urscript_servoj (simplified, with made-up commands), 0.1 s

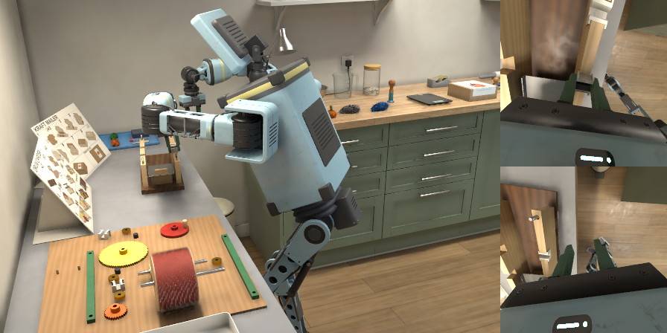R joints 133 47 -106 94 -77 87 81, 534 -276 1015, 0 0 -100, -58 -81 0, 38. L joints 117 4 -94 73 -82 80 14, 519 -62 952, -4 -13 -99, -82 -56 11, 26. Torso joints 426. Base. Camera -539 1640 1620, 36 -86 -36, -93 -37 -4
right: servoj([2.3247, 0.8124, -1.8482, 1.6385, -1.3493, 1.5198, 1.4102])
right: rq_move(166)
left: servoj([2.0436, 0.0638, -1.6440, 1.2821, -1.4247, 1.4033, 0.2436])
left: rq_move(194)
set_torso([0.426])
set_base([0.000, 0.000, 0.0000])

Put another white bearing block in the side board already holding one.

left: servoj([2.0530, 0.0297, -1.6671, 1.2565, -1.4375, 1.4314, 0.2445])
left: rq_move(255)
set_base([0.000, 0.000, -0.0002])
